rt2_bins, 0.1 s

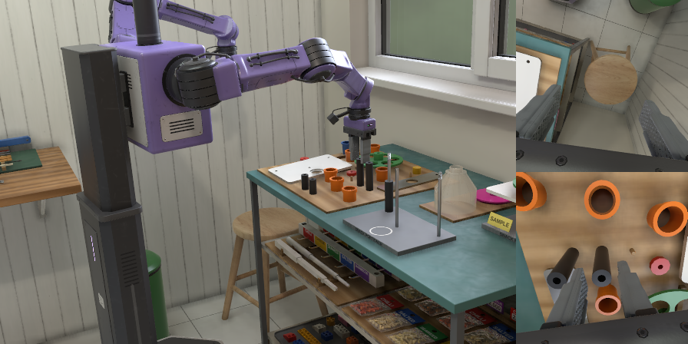R 626 -127 97, 0 0 -100, 0 100 0, 38. L 454 354 266, 0 0 -100, 0 100 0, 94. Base. Camera -528 -1541 634, 47 83 -30, 86 -51 -7

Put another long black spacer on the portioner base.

0 128 128 128 128 128 128 255 128 128 128 128 128 128 0 128 128 128
